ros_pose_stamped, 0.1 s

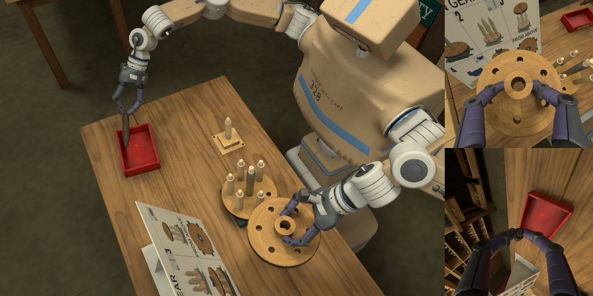R 662 -315 151, 54 31 -79, -82 0 -57, 8, tips 0 -11 146, 0 13 146. L 448 293 253, 55 -27 -79, -44 -90 0, 41, tips 0 29 145, 0 -29 146. Base. Camera 719 543 1044, -25 -53 -81, -89 45 -2
right_pose: {position: {x: 0.6623, y: -0.3148, z: 0.1513}, orientation: {x: -0.701, y: 0.634, z: -0.103, w: 0.311}}
right_gripper: {position: 0.0077}
right_thumb: {thumb_x: 0.0000, thumb_y: -0.0110, thumb_z: 0.1456}
right_index: {index_x: 0.0000, index_y: 0.0134, index_z: 0.1462}
left_pose: {position: {x: 0.4478, y: 0.2931, z: 0.2532}, orientation: {x: 0.922, y: -0.214, z: 0.315, w: 0.075}}
left_gripper: {position: 0.0412}
left_thumb: {thumb_x: 0.0000, thumb_y: 0.0285, thumb_z: 0.1454}
left_index: {index_x: 0.0000, index_y: -0.0293, index_z: 0.1459}
base: {forward: 0.0000, left: 0.0000, turn_left: 0.000}

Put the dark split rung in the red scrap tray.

right_pose: {position: {x: 0.6661, y: -0.3099, z: 0.1353}, orientation: {x: -0.702, y: 0.630, z: -0.095, w: 0.318}}
right_gripper: {position: 0.0000}
right_thumb: {thumb_x: 0.0000, thumb_y: 0.0045, thumb_z: 0.1380}
right_index: {index_x: 0.0000, index_y: -0.0097, index_z: 0.1349}
left_pose: {position: {x: 0.4477, y: 0.2932, z: 0.2540}, orientation: {x: 0.922, y: -0.214, z: 0.315, w: 0.075}}
left_gripper: {position: 0.0262}
left_thumb: {thumb_x: 0.0000, thumb_y: 0.0000, thumb_z: 0.1344}
left_index: {index_x: 0.0000, index_y: 0.0107, index_z: 0.1280}
